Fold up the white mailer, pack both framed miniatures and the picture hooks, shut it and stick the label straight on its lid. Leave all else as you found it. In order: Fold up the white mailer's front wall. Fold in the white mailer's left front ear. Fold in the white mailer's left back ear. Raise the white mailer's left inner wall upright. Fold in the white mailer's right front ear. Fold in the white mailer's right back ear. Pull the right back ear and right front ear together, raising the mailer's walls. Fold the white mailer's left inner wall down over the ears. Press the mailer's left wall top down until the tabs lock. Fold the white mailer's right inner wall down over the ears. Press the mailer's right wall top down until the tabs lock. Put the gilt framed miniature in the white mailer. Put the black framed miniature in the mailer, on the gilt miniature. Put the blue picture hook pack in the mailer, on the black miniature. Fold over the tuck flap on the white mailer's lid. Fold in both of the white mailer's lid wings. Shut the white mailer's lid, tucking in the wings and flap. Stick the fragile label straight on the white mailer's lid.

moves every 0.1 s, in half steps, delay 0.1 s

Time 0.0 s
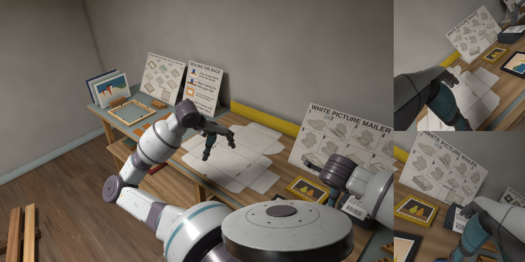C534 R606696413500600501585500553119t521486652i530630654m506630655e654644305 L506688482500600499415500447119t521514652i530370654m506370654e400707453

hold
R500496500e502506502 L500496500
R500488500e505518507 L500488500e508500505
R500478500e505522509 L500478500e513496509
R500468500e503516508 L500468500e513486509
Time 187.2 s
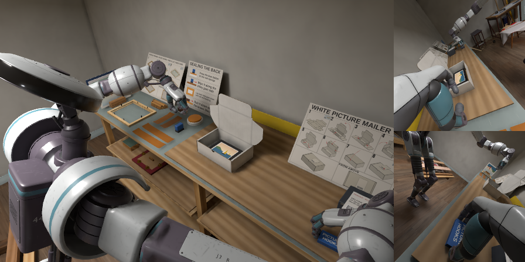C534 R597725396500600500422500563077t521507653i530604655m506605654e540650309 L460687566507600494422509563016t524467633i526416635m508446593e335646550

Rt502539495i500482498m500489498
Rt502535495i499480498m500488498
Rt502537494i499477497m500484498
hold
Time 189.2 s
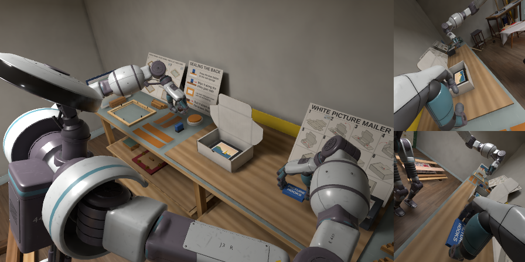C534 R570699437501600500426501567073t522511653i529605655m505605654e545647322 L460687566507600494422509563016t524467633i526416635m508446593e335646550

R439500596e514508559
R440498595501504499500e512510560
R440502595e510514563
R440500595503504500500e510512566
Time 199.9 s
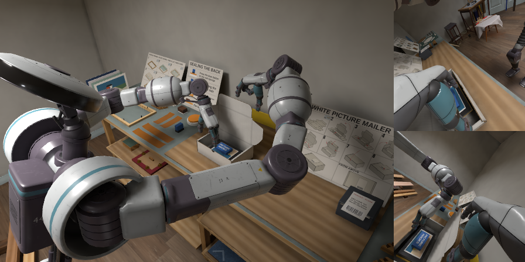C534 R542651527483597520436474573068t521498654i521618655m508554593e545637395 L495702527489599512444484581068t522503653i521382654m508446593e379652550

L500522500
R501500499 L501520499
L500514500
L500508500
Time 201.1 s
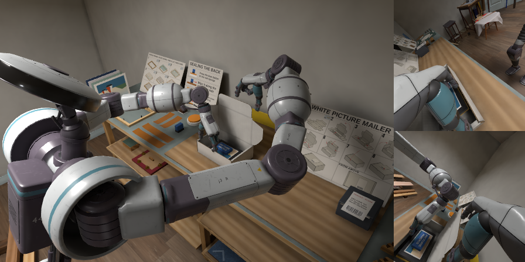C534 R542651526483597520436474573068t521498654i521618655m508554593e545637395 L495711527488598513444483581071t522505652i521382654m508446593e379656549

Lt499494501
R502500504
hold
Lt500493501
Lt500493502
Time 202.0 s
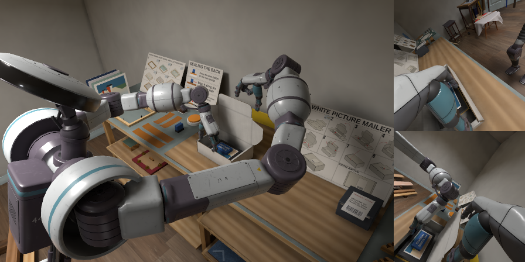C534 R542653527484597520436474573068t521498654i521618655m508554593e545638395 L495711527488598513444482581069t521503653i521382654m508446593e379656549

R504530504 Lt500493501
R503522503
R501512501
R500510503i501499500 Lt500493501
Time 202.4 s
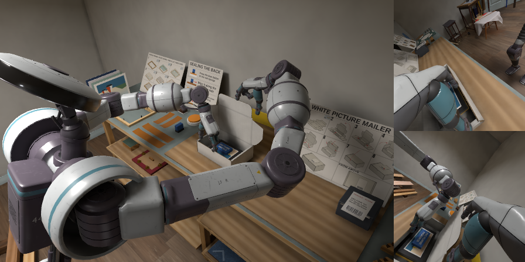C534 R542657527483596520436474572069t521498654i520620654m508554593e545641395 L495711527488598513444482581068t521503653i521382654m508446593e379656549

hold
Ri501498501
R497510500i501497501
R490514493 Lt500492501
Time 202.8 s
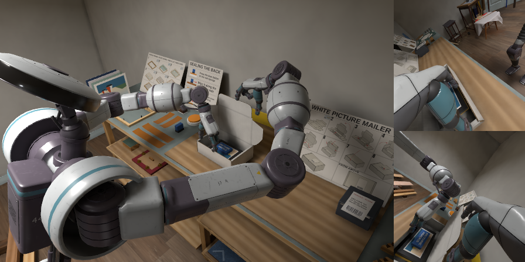C534 R542657527483596521436473572069t521498654i521620654m508554593e545641395 L495711527488598513444482581068t521503653i521382654m508446593e379656549

R482518487
R481522485i501497501
R481524485e506504479
R482528487i501495501e506502479
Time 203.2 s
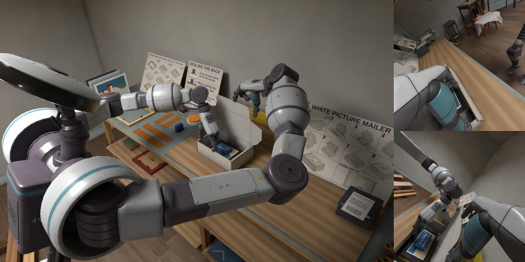C534 R538658523482596522437472572069t521498654i521621654m508554593e546643390 L494711527488598513444482581068t521502653i521382654m508446593e379656549

R478536483 Lt501492501
R471548479i502493502
R469562477i502492502
R472576483i501490502 Lt502492501
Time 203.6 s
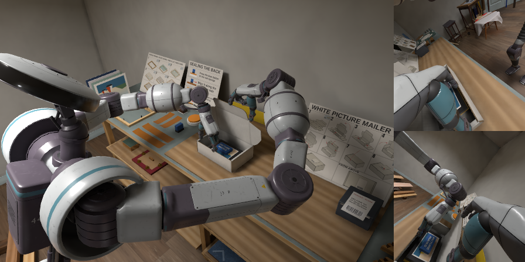C534 R532662517482595524437470571070t521498654i523623654m508554593e547647382 L494711527488598513444483581068t520503653i521383654m508446593e379656549

R481580491i500489502
R491568495i499491502e500516489
R499562499494500497500i499493501e497514494
R506562503e496518502
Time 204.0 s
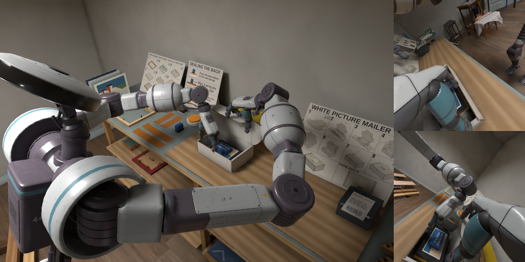C534 R529676516483596521436473572067t521498654i522617655m508554593e547653379 L495711528488598513444482581067t522501653i521382654m508446593e379656549

R513558509i499495500e493518507
R519552515
R513520509i499498500 Lt501493502
R496480496 L500512500t501494502
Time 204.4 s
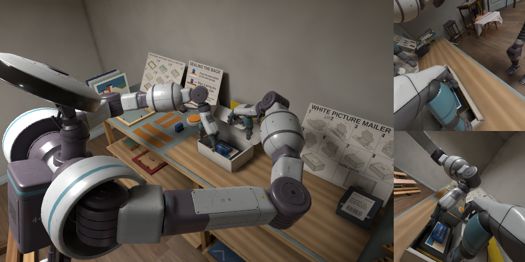C534 R531684518483596520436474572066t521498654i522614655m508554593e546656381 L495711528488598513444483581068t522502653i521382654m508446593e379656549

R488446489i499499500
R490434491i499500500
R499434499i500501500e509464502
R506434508i500501500e508460512
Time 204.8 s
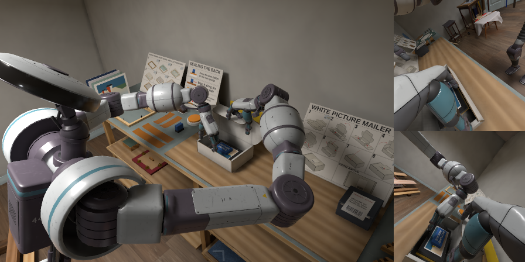C534 R530671516484597520436474573066t521498654i521615655m508554593e547650380 L495711527488598513444482581068t521502654i521382654m508446593e379656549

R515434514i500502500e504462520 Lt501493500
R515436516i500502500e501466525
R515450514i500502500e499472521
R507476507
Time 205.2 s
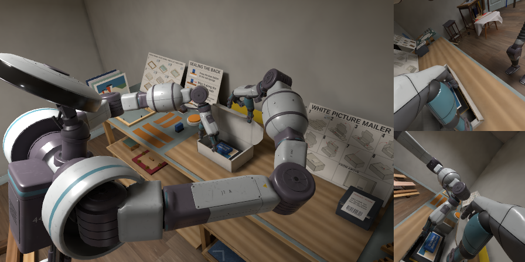C534 R532658518483597519436475573068t521498654i521618655m508554593e548643384 L495711527488598513444482581068t522502653i521382654m508446593e379656549

hold
Lt500494501
hold
hold
hold
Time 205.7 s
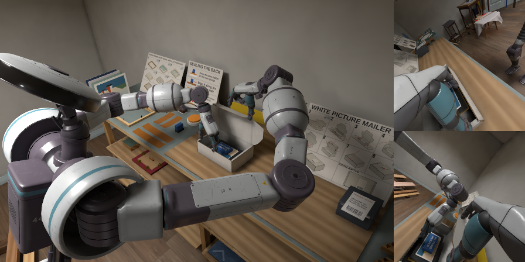C534 R532657518483597519436475573068t521498654i521618655m508554593e548643384 L495711527488598513444482581068t521502653i521382654m508446593e379656549

R503504503
R503506503
hold
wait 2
R520480481499502501500t500502500i501498500 L499476501494494497500i500504500
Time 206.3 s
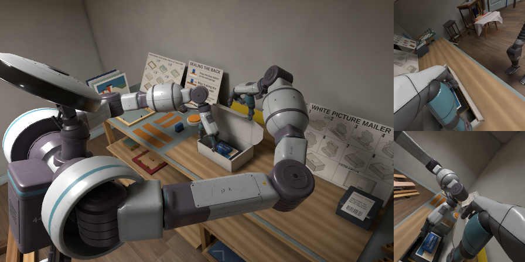C534 R533658518483597519436475573068t521498654i521618655m508554593e548643385 L495711527488598513444482581068t521502653i521382654m508446593e379656549

R538464462500506503500t500506500i501495500 L497446506491488498500t500491500i500508500e482480508
R544464459499514507500t500509500i500492500 L495442512488476495500t500491500i500510500e471478508
R534484466496520510500t500510500i500491500 L492464514487468496500t500492499i500510498e462492506
R526498478495524512500t500509498i500490497 L488482522484464496500t500491495i501510492e458502505
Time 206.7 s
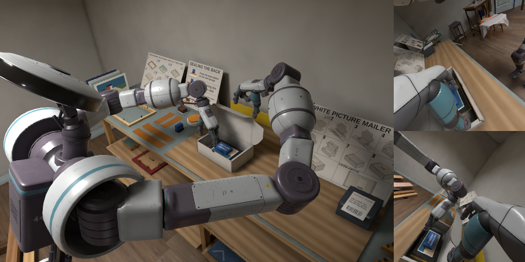C534 R539652512481596520442473577057t522505654i521611655m508554593e550641377 L494702528489599507434488574053t522492653i521392654m508446593e374653550

R521508489496526513500t500509493i500490492 L488488525484464496500t501490487i502510487
R518512492496528513500t501509487i501491487 L488492525484464496500t502490483i503509484
R517512494496528513500t502510484i502492485 L488492522486464495500t502493486i502509489
R515512492496528513500t502507487i503492488e504500463 L488492522487464496500t501493492i501504495
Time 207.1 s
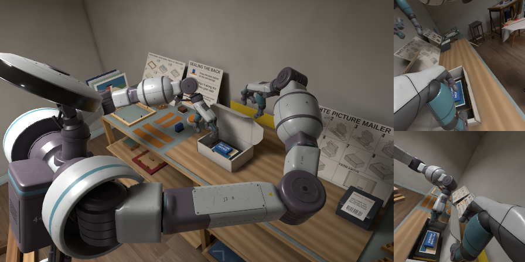C534 R544653509477595521461471587036t523518644i523597644m508554593e551642370 L492699533491599493417496555032t523479638i524407638m508446593e364654551

R512514492496528513500t501507492 L488492522487464496500t500494497i500503499
R512516492496530513500t500505497i501496498 L488494522486464498500t500497499i501504500
R513516495496530513500t500503499i500496500 L487494523484464496500e452494499
R515516495496528513500 L488492522486464495500
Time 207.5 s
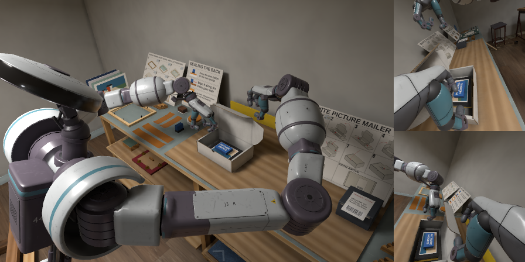C534 R546656508472593523483471594024t524527633i525589635m508554593e551642362 L490697537496598481405502532024t524473634i525412636m508446593e355653551

R513516495496528513500 L487492520487464496500
R511518494496528513500 L485494519487464496500t500498499i500503499m500500498
R512516492498528511500t500503499i500497499m500500499 L487494520487464496500t500499500i499500500m500500499
R514516494498528511500t500501500i500499500m500500499 L488494522486464495500i500500499
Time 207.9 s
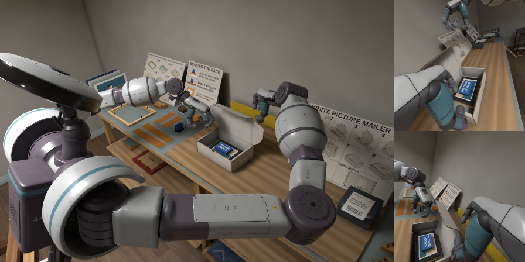C534 R549659507468591526505474596023t524527633i525587635m508554593e551642357 L487696541505596472400506505021t524472633i525415635m508446592e345652550

R514516494496528513500m500500501 L487494523487464496500t500499500i500498500m500500501
R513514495496528513500t500501500i500501500m500500501e500488476 L487494520486464498500i500499500
R513514495495530512500t500501500i500501500 L487492520486464498500
R514514494495530512500 L487492520487464496500
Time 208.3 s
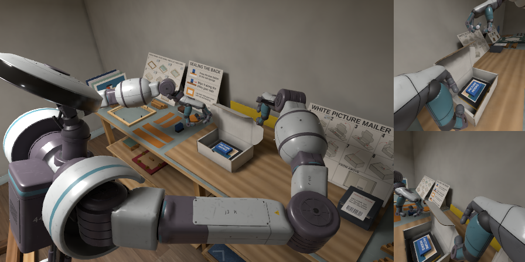C534 R552662506466589531527478594020t524529633i525586635m508554593e551640352 L485694545515592464403507478021t524470633i525413635m508446593e337651549

R511516494496528513500 L485494519487464496500
R512514492496528513500 L487494520487464496500e464486494
R512516492496528513500 L488494522487464496500
R513516495496528513500 L491490522487464496500
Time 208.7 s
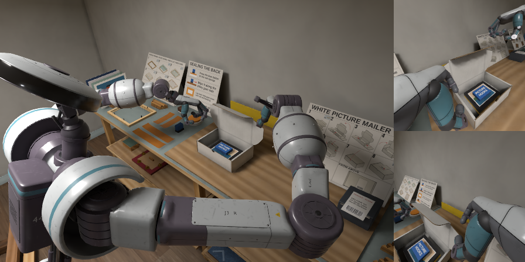C534 R554664505464586535548485586020t524530633i525586635m508554593e551640348 L483692549527588461412506453021t524470633i525413635m508446593e330649548

R513516495495528512500 L494490524487464496500
R511516497495528512500 L501486534487464496500
R513520498495528512500 L512482541487466496500
R513526501495528512500e500500500 L535472554491478498500
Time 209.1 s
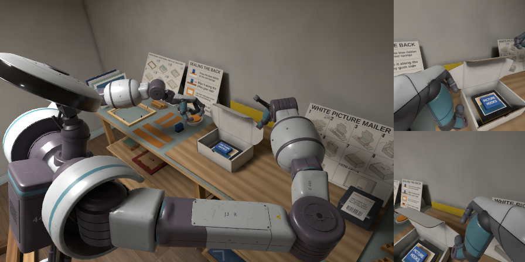C534 R557668504463584540566493575020t524530633i525586635m508554593e551640347 L483689555539583461427502431021t524470633i525413635m508446593e327648547

R512530508496526510500e500504506 L559464565496490499500
R509540519498522509500e501512520 L574462573
R507550528497516506500e498520528 L572466569e583496516
R505534521497508503500e499514521 L544478543
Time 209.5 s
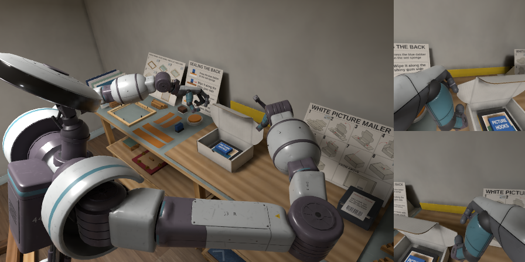C534 R559675507464582544578500563020t524530633i525586635m508554593e551642351 L495682569542581460432500427021t524470633i525413635m508446593e343649551

R502510507e499504507 L515488516
R497502497e500502500
Re500498500
hold
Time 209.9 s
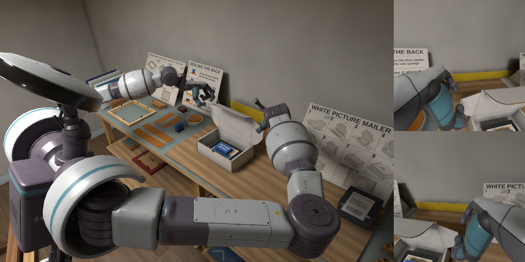C534 R559677509465582545579501561020t524530633i525586635m508554593e551643352 L499679573543582461432500426021t524470633i525413635m508446593e345648551

hold
hold
R495512509t500503500i500497500 L508514494t500497500i500503500
R486524515t500505500i500495500 L512524487t500495500i500505500
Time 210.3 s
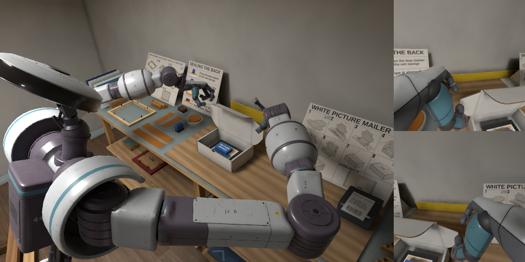C534 R559678509465582544579501561020t524530633i525586635m508554593e551643352 L499680573543582461432500426020t524470633i525413635m508446593e345649551

R484534518 L518534484
R488534519t500503500i501495500 L518532487i501505500
R488534519i501496500 L518534487i501505500
R485532516t500501500i501496500 L516532485t500499500i501505500
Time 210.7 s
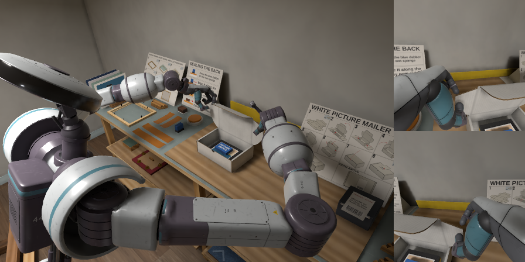C534 R556685513465582544579501561012t524535633i526580635m508554593e550647356 L502687570543582461432500426012t524465633i526420635m508446593e348652551

R492518509t500502500i500496500 L509520490t500498500i500505500
R497506503t500503500i500496500 Lt500497500i500505500
Rt500504500i500496501 Lt500496500i500505500
Ri501496501 Lt500496500i501505500
